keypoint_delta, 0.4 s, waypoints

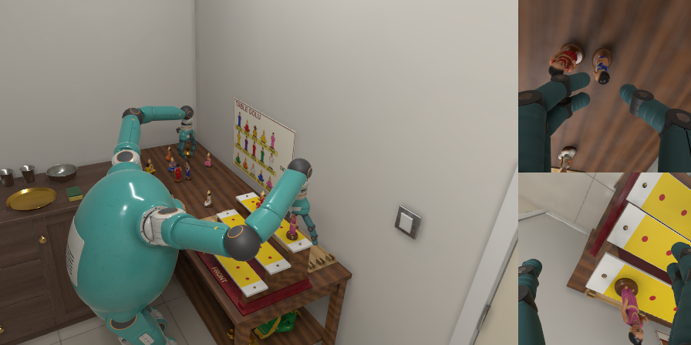R 153 768 1084, 1 100 1, -90 1 44, 126, tips 0 -75 145, 12 75 146, -12 74 146. L -332 912 1972, 0 100 1, 70 -1 71, 30, tips 0 24 146, 12 -23 147, -12 -23 146. Base. Camera 1907, 2 45 89, 100 -5 0

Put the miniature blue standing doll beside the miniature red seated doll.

R500500500t500499500i500500500m500500500 L501564497503501502494501499t500501500i500499500m500499501 B500500500
